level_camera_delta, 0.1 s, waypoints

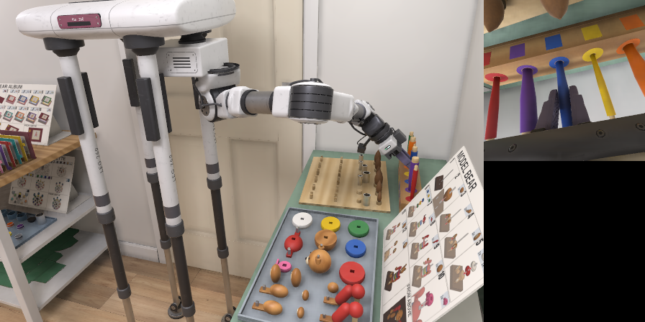R 493 512 1041, 67 70 -23, 34 -1 94, 17. Base. Camera 615, -3 41 91, 100 6 0

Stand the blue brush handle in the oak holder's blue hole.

R500512500500499501483 B500500500
